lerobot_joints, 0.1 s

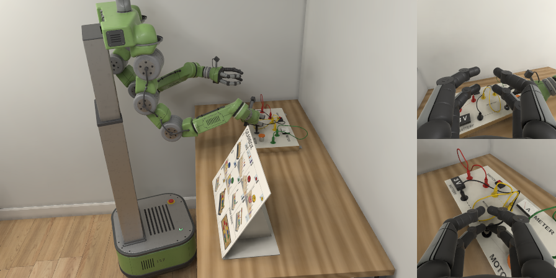R joints 20 -11 34 90 75 -100 65, 573 -191 94, 60 52 -61, 67 -74 3, 3, tips 18 -9 146, 18 9 146, -18 10 146, -18 -9 146. L joints -21 -45 65 94 37 -38 75, 535 -44 272, 81 -58 -9, -58 -82 0, 23, tips 18 19 146, 18 -20 147, -18 -19 147, -18 19 146. Torso joints 679. Base. Camera -102 -1689 980, 23 83 -51, 95 -30 -5
{"right_j1.pos": 19.8, "right_j2.pos": -10.9, "right_j3.pos": 34.0, "right_j4.pos": 90.3, "right_j5.pos": 75.0, "right_j6.pos": -100.1, "right_j7.pos": 65.1, "right_grip.pos": 2, "right_thumb_x.pos": 18.4, "right_thumb_y.pos": -9.4, "right_thumb_z.pos": 146.4, "right_index_x.pos": 18.4, "right_index_y.pos": 9.2, "right_index_z.pos": 146.4, "right_middle_x.pos": -18.4, "right_middle_y.pos": 9.7, "right_middle_z.pos": 146.2, "right_ring_x.pos": -18.4, "right_ring_y.pos": -9.2, "right_ring_z.pos": 145.9, "left_j1.pos": -21.2, "left_j2.pos": -44.7, "left_j3.pos": 65.5, "left_j4.pos": 93.7, "left_j5.pos": 36.7, "left_j6.pos": -37.9, "left_j7.pos": 75.1, "left_grip.pos": 18, "left_thumb_x.pos": 17.9, "left_thumb_y.pos": 19.4, "left_thumb_z.pos": 146.1, "left_index_x.pos": 18.4, "left_index_y.pos": -19.5, "left_index_z.pos": 146.6, "left_middle_x.pos": -18.4, "left_middle_y.pos": -19.1, "left_middle_z.pos": 146.6, "left_ring_x.pos": -18.4, "left_ring_y.pos": 19.1, "left_ring_z.pos": 146.3, "t1.pos": 679.2, "forward.pos": 0.0, "left.pos": 0.0, "turn_left.pos": 0.0}

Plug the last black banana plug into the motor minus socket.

{"right_j1.pos": 19.8, "right_j2.pos": -10.8, "right_j3.pos": 33.7, "right_j4.pos": 90.2, "right_j5.pos": 74.8, "right_j6.pos": -99.8, "right_j7.pos": 64.8, "right_grip.pos": 2, "right_thumb_x.pos": 18.4, "right_thumb_y.pos": -9.1, "right_thumb_z.pos": 146.6, "right_index_x.pos": 18.4, "right_index_y.pos": 9.1, "right_index_z.pos": 146.4, "right_middle_x.pos": -18.4, "right_middle_y.pos": 6.7, "right_middle_z.pos": 146.2, "right_ring_x.pos": -18.4, "right_ring_y.pos": -7.2, "right_ring_z.pos": 145.9, "left_j1.pos": -21.2, "left_j2.pos": -44.7, "left_j3.pos": 65.5, "left_j4.pos": 93.7, "left_j5.pos": 36.7, "left_j6.pos": -37.9, "left_j7.pos": 75.2, "left_grip.pos": 18, "left_thumb_x.pos": 17.9, "left_thumb_y.pos": 19.5, "left_thumb_z.pos": 146.1, "left_index_x.pos": 18.4, "left_index_y.pos": -19.2, "left_index_z.pos": 146.5, "left_middle_x.pos": -18.4, "left_middle_y.pos": -19.2, "left_middle_z.pos": 146.5, "left_ring_x.pos": -18.4, "left_ring_y.pos": 18.4, "left_ring_z.pos": 146.3, "t1.pos": 679.1, "forward.pos": 0.2, "left.pos": 0.0, "turn_left.pos": 0.0}
